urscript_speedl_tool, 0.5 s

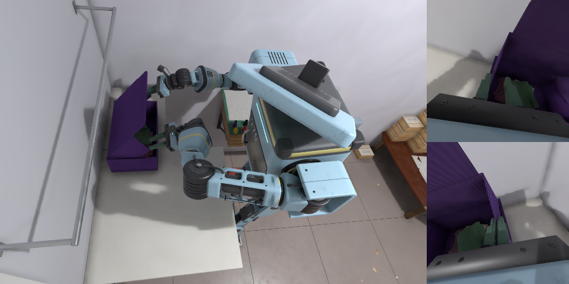R -209 938 904, -87 49 -8, -7 4 100, 2. L -138 923 598, -88 45 -13, -17 -7 98, 29. Base. Camera 1139, 11 82 56, 99 -13 0

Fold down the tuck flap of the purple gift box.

speedl(in_tool([0.000, 0.000, 0.000, 0.00, 0.00, 0.00]), a=5) # right
rq_move(245) # right
speedl(in_tool([0.017, -0.031, -0.035, -0.16, -0.26, -0.27]), a=5) # left
rq_move(187) # left
set_base([0.000, 0.000, 0.000])
